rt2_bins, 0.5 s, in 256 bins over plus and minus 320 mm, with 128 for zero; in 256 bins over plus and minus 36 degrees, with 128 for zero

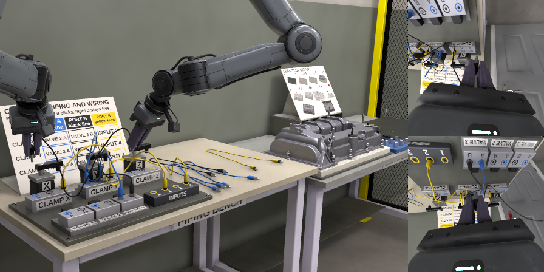R 217 -118 217, 53 14 -83, -23 97 1, 12. L 281 150 228, 47 -16 -87, 28 96 -2, 12. Base. Camera -836 665 537, 69 -69 -22, -70 -71 2

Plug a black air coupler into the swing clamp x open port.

0 130 155 108 137 93 147 254 162 101 116 118 93 85 255 128 128 128
